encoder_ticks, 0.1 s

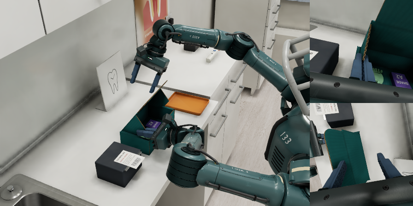R joints 117 23 -95 58 -69 83 -48, 615 -117 227, 30 29 -91, 95 -14 27, 70. L joints 105 12 -117 103 15 -74 114, 593 -20 90, 97 -13 -19, -13 -99 0, 2. Torso joints 271. Base. Camera 189 895 867, 30 -78 -55, -94 -33 -4
3379,2308,967,2704,1268,2995,1505,70,3244,2184,717,3223,2217,1201,3345,2,271,0,0,2048

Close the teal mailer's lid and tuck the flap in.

3378,2306,968,2699,1268,2995,1501,70,3242,2184,716,3223,2210,1198,3348,0,271,0,0,2048
